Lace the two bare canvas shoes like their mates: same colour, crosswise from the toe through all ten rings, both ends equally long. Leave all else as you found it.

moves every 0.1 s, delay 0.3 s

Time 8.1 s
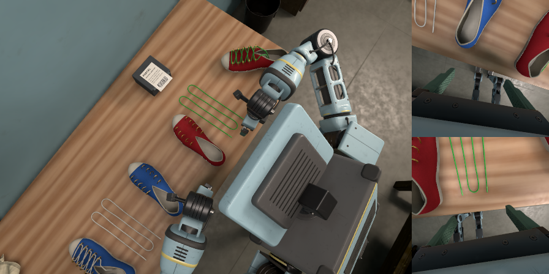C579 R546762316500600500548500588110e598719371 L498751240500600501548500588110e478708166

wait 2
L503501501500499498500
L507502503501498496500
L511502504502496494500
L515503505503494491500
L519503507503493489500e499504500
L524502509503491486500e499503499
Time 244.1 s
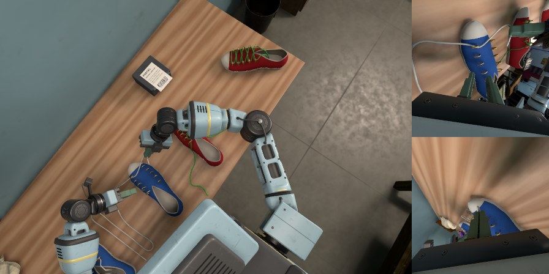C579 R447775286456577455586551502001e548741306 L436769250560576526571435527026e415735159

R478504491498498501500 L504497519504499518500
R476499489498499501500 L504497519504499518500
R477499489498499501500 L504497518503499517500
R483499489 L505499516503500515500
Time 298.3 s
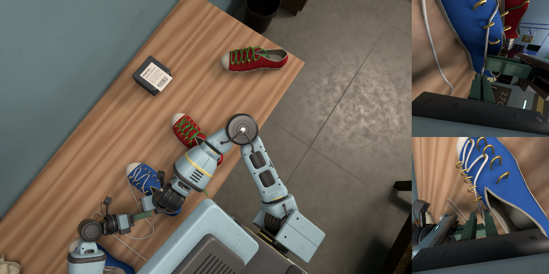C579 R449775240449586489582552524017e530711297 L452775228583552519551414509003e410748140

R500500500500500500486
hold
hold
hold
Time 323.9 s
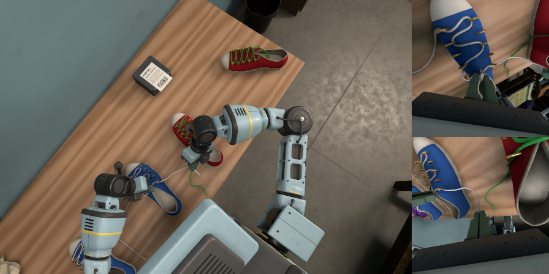C579 R492765270482584450571547552001e577730307 L452770250541591492588463529011e427721177

hold
hold
L500500500
hold
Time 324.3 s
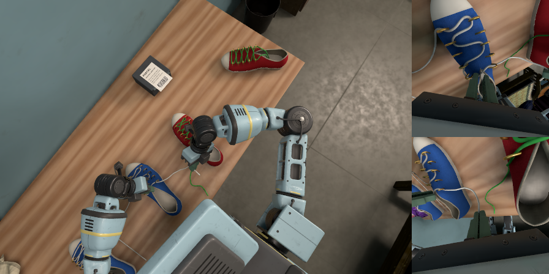C579 R492765270482584450571547552001e577730307 L452770250540591493588463529011e427721177

hold
hold
L500500500500500500489
hold
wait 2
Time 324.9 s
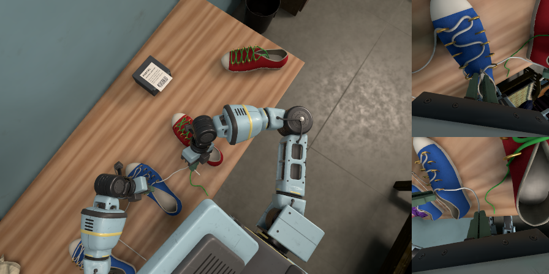C579 R492765270482584450571547552001e577730307 L452770250541591492588463529011e427721177

hold
hold
L501501500500500500512
hold
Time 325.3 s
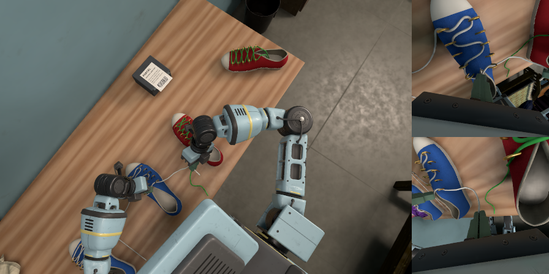C579 R492765270482584450571547552001e577730307 L452769250541591493588463529000e427721177

L500501500
hold
L499498500
L497494501
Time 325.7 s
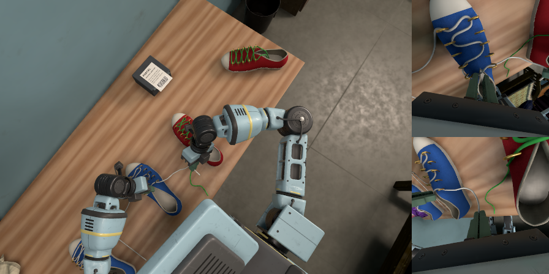C579 R492765270482584450571547552001e577730307 L452769250541591493588463529012e427721177

L496490501
L494487501
L494487501
L496490501
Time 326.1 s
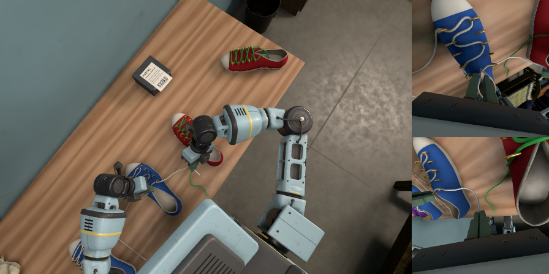C579 R492765270482584450571547552001e577730307 L452769250541591492588463529012e427721177

L498495501
L499498500
hold
hold
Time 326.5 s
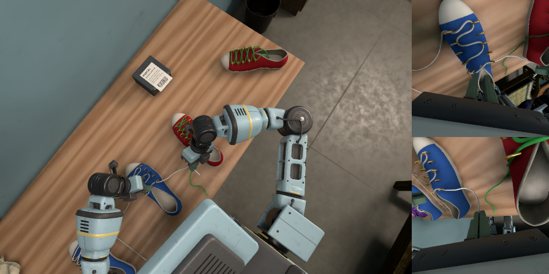C579 R492765270482584450571547552001e577730307 L449763251541591493588463529012e428719177

hold
L500501500501502500503
L500501500502505500500
L500502501504510499496
L500502501506514499500
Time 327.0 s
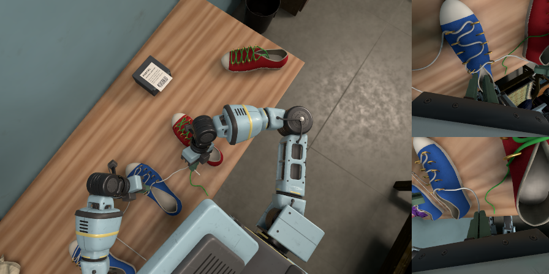C579 R492765270482584450571547552001e577730307 L449763251541591492588463529012e428718178

L500503501507515499500
L500503501508516498500
L499503501508516498500e500501502
L499503501507516499500
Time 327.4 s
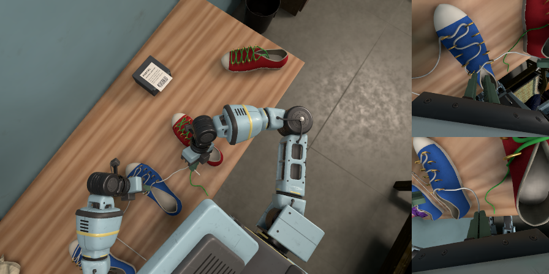C579 R492765270482584450571547552001e577730307 L449763251541591492591461517015e428720178

L500503501506514499500
L501504501505512499500
L502505501504509500500
L503507500503506500500
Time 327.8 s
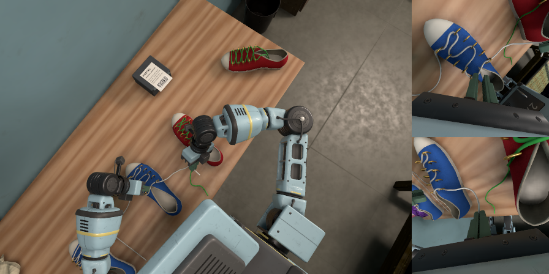C579 R492765270482584450571547552001e577729307 L449764251541591493590459487011e428721178

L504508499
L504508499
L502506499
L500502500
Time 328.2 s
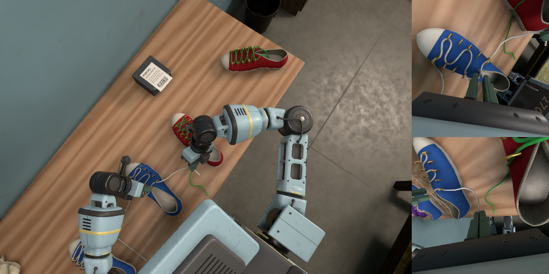C579 R492765270482584449571547552001e577729307 L450767252541591492587459471011e428723178

hold
hold
hold
L501501500
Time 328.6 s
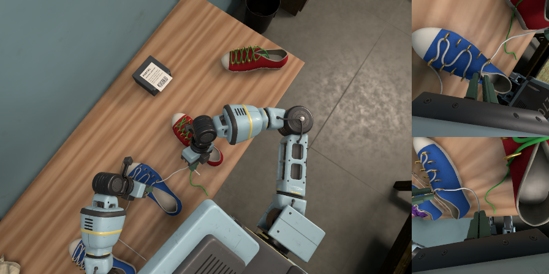C579 R492765270482584450571547552001e577729307 L451769251541591493586459471011e428724178

L501503500
L501504500
L502504500
L502504499
L502503499
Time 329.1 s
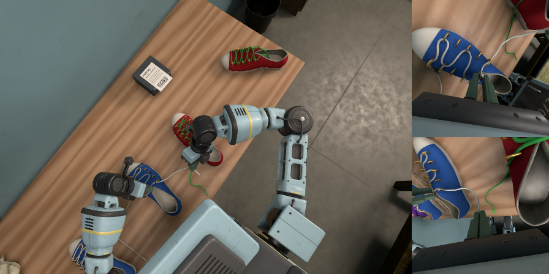C579 R492765270482584450571547552001e577729307 L451770251541591493586459471011e428725178

L500500500
hold
hold
hold
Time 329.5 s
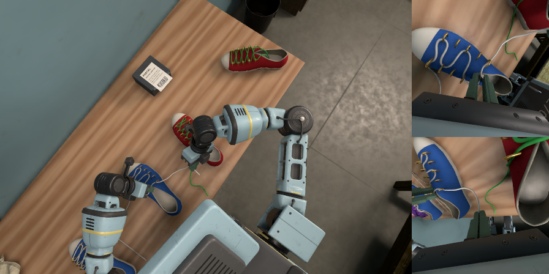C579 R492765270482584450571547552001e577729307 L451771251541591493587459471011e427725178

hold
hold
L500500500500500500489
hold
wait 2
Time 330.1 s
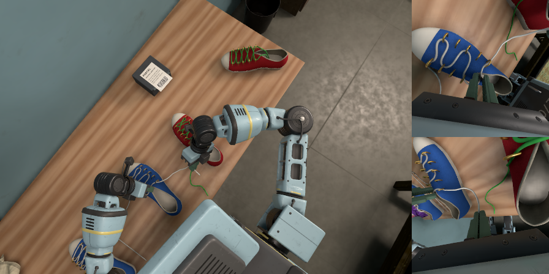C579 R492765270482584450571547552001e577729307 L451771251541591493586459471011e428725178

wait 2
L499494499
L498488498
L495483499
L493482501
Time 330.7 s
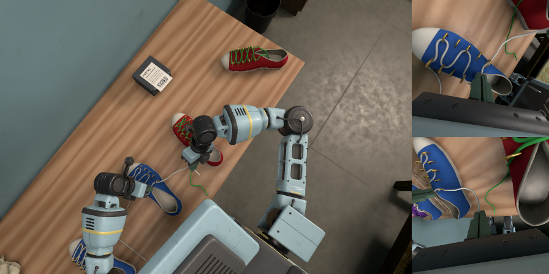C579 R492765270482584450571547552001e577729307 L451771251541591493586459471002e428725178

L492485506
L492490510
L495499514
L501507516
